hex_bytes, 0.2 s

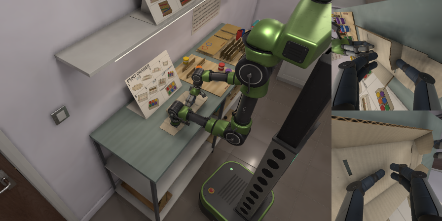R 136 1179 1120, -39 77 -51, -45 -64 -62, 11, tips 0 -13 143, 12 15 147, -12 15 147. L 77 1141 985, 30 67 68, -41 73 -55, 40, tips 0 29 145, 12 -28 146, -12 -28 147. Base. Camera 2062, -1 74 68, 100 2 0

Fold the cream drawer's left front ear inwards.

7FC7FF8028008008009DE8008008008008008008008008008797238EE800800800AD7800800800800800800800800800800800800
